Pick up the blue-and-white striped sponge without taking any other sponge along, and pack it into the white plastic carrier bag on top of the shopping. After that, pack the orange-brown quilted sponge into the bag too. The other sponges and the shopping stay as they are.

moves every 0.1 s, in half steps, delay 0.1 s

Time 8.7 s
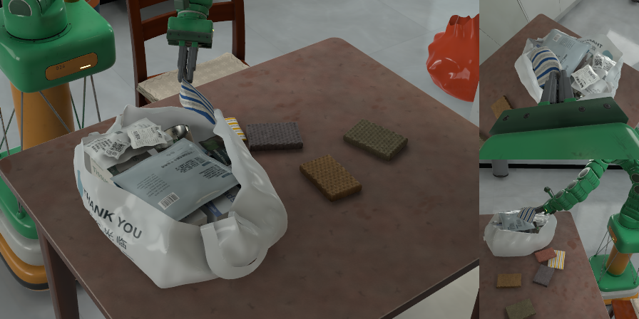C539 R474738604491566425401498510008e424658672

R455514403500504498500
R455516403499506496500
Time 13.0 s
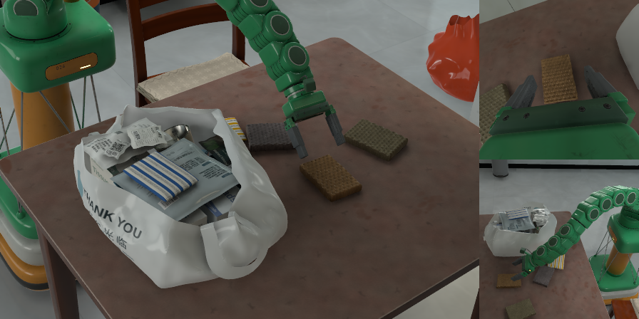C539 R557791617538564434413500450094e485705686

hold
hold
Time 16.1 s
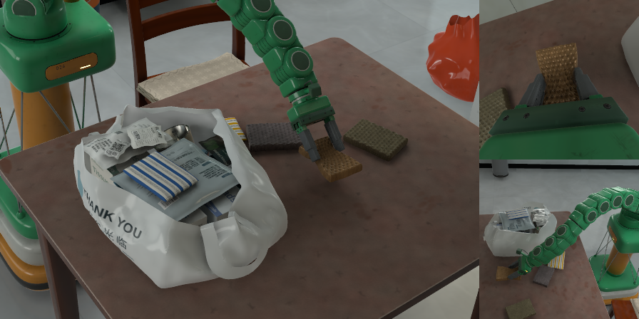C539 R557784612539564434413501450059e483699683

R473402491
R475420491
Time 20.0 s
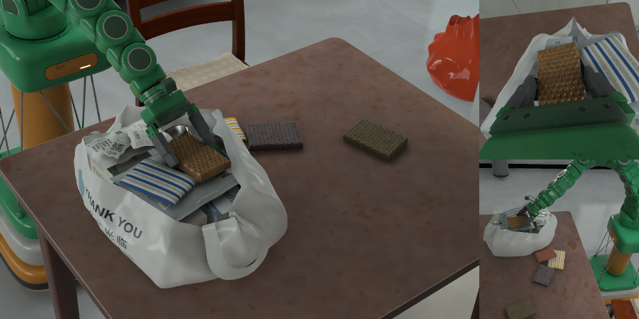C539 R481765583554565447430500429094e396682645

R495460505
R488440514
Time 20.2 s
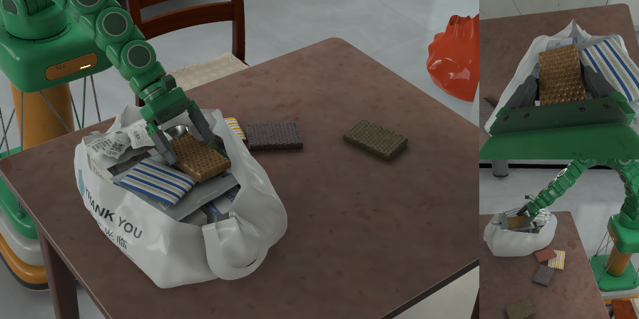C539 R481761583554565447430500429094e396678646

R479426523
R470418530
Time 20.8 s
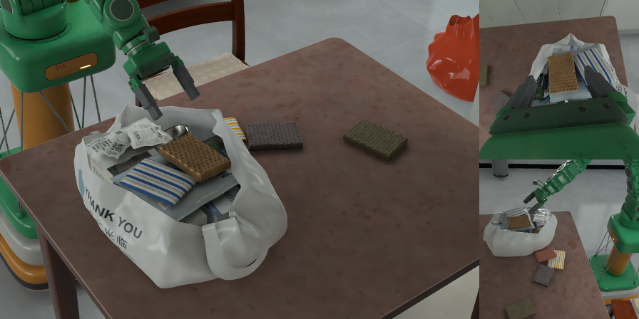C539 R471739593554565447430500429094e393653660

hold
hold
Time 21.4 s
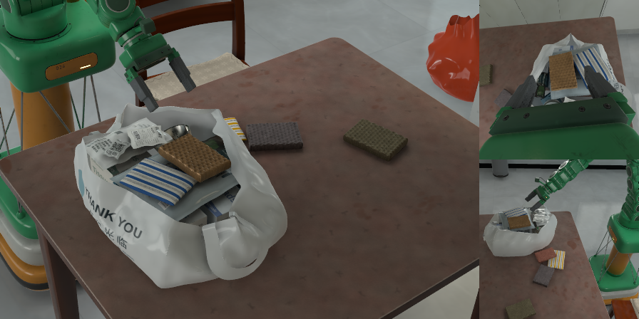C539 R471738593554565447430500429094e394651662

hold
hold
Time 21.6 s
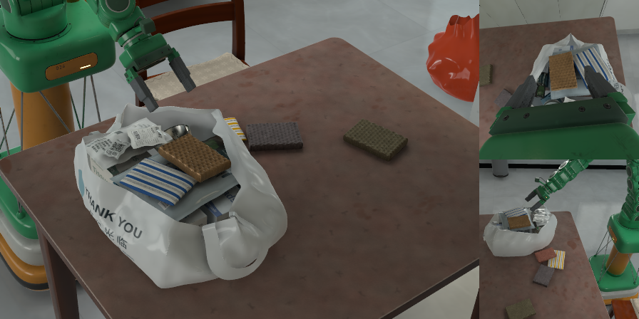C539 R471738593554565447430500429094e394651662

hold
hold
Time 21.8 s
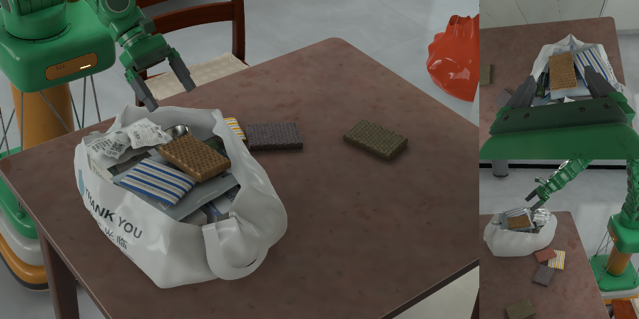C539 R471738593554565447430500429094e394651662

hold
hold
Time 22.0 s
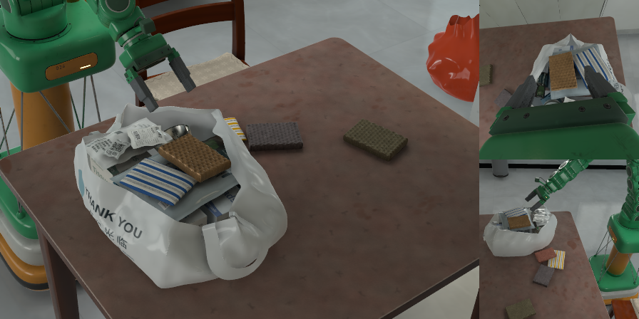C539 R471738593554565447430500429094e394651662

done
